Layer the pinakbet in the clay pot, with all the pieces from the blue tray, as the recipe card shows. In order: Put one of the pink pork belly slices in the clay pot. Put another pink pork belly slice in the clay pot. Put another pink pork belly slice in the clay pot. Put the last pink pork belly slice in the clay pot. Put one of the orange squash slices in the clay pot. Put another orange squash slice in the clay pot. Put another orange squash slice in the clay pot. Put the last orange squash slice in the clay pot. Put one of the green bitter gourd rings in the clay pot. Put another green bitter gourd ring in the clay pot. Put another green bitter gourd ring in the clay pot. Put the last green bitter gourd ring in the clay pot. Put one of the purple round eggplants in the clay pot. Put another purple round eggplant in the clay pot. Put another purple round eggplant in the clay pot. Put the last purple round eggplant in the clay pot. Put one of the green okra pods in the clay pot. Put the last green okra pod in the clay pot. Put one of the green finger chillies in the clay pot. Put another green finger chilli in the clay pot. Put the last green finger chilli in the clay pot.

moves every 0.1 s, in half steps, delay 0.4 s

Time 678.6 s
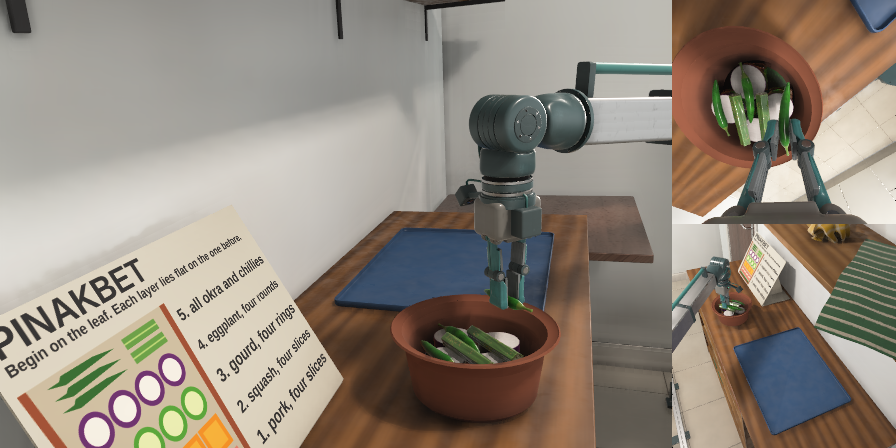C515 R550579434500600500592500539014e572525445

R500538500
R500556500
R500560500502500501500
R500554500
R500544500
R500526500
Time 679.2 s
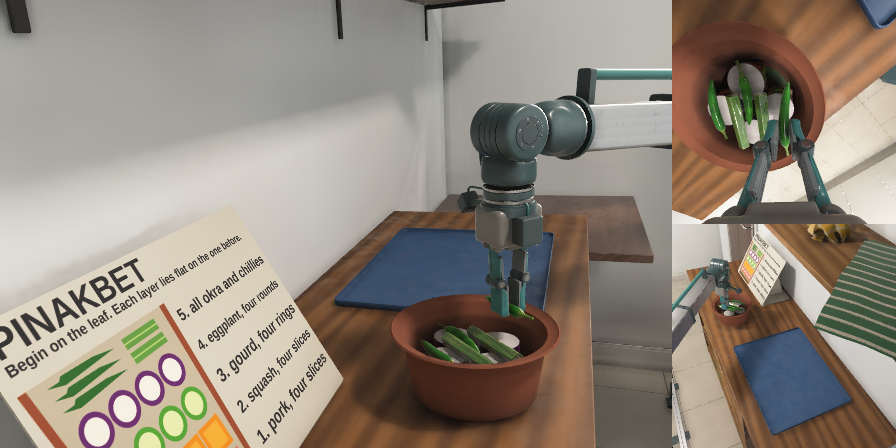C515 R550583434500600501592500539014e572527445

hold
hold
hold
R500500500500500500505
hold
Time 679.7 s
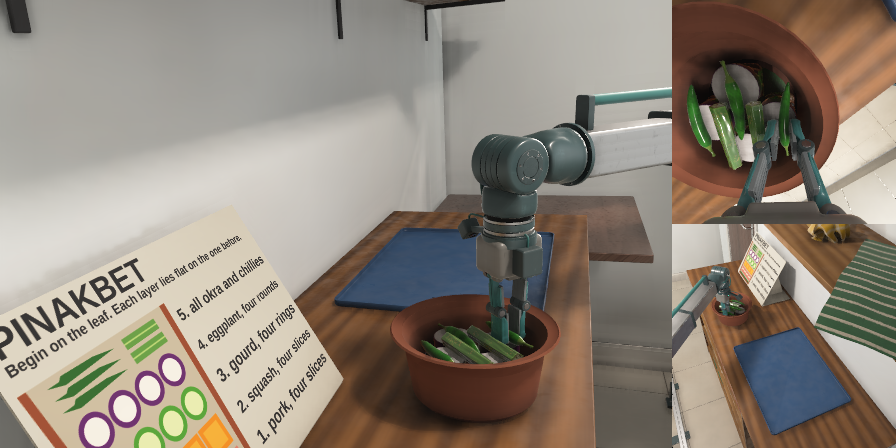C515 R550592434500600502592500539014e572536444

hold
hold
R500496500
R500474500
R500448500498500499500
R500430500
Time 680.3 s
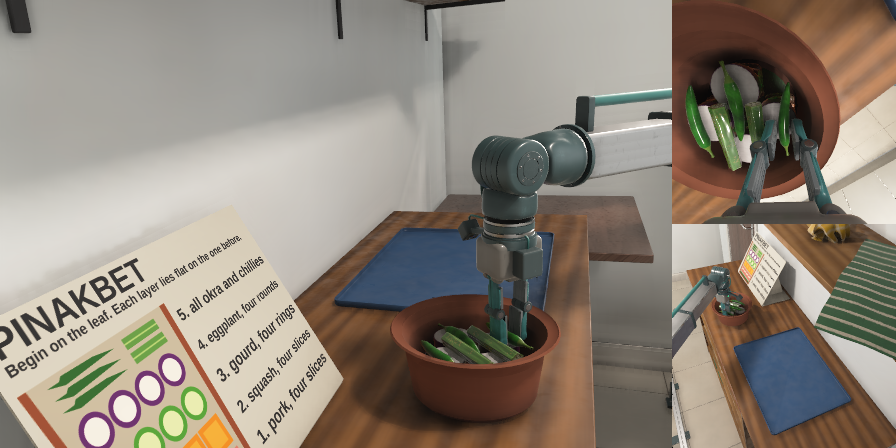C515 R550592434500600502592500539019e572536444

R500428500
R500448500498500499500
R500472500
hold
hold
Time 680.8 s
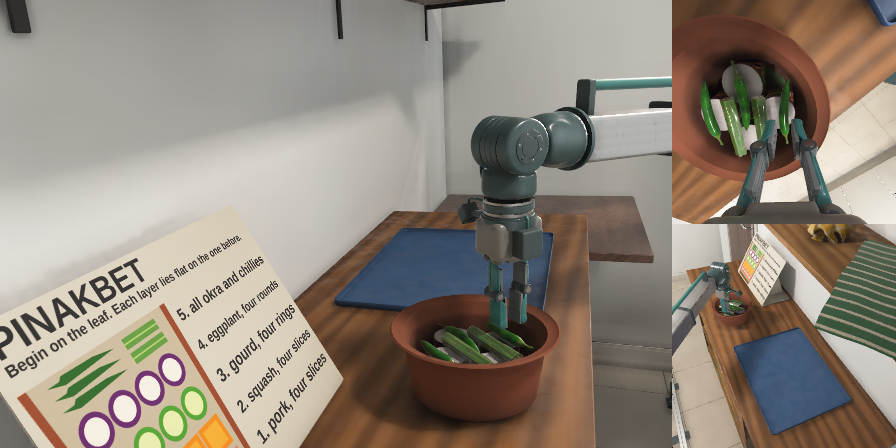C515 R550584434500600501592500539019e572530445

hold
R502462481500500500540
R503424462500502500540
R505396448500500500540
R505396448500500500540
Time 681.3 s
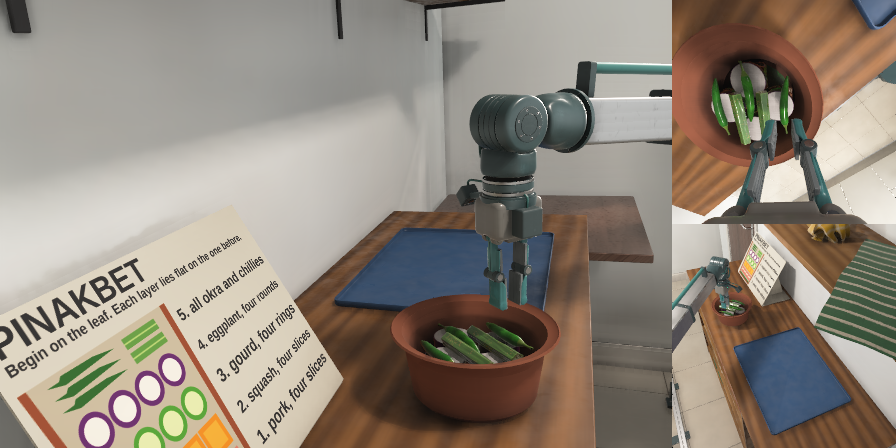C515 R550579434500600500592500539019e572525445

R502426464500500500540
R502458479500500500540
R501486492500500500536
R501496498
hold
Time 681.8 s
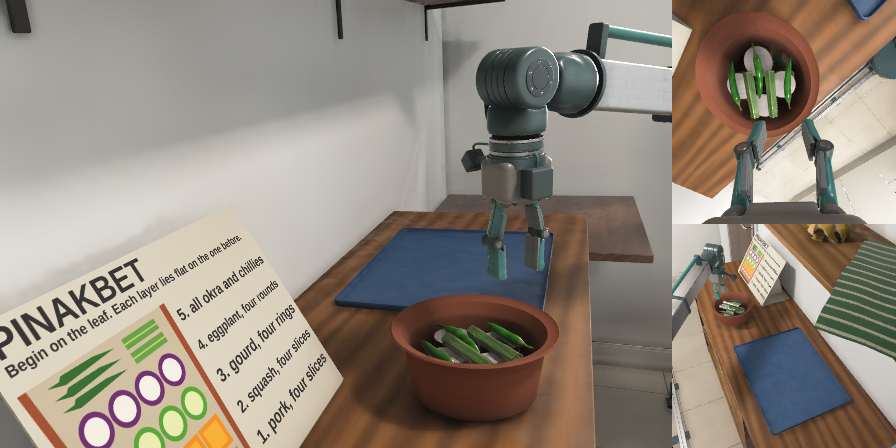C515 R550563426500600500592500539053e572513439

hold
hold
hold
hold
hold
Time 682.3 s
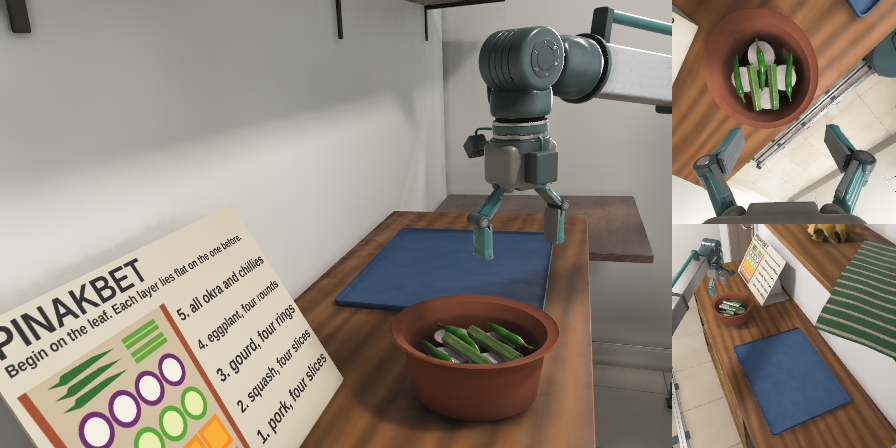C515 R551560425500600500592500539096e572508436

hold
hold
hold
hold
hold
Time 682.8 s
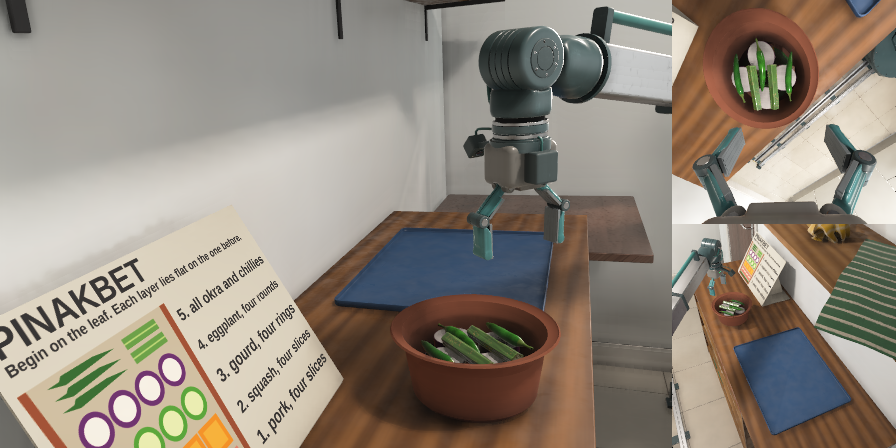C515 R551560425500600500592500539096e572508436

hold
hold
hold
hold
hold
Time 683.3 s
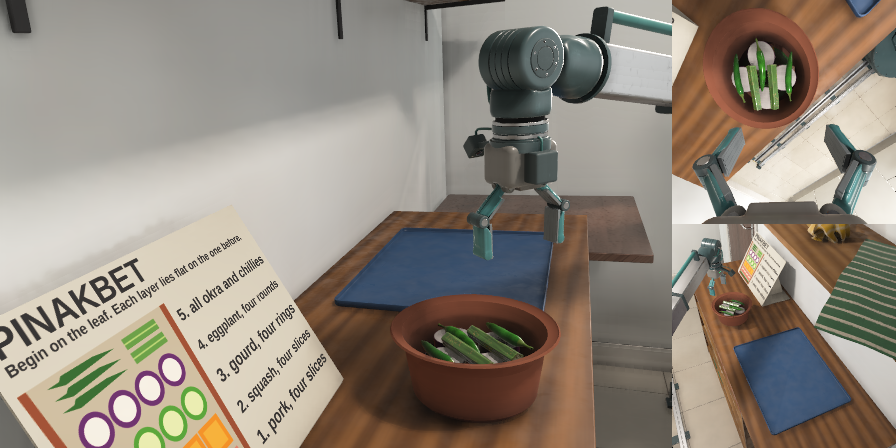C515 R551560425500600500592500539096e572508436

done
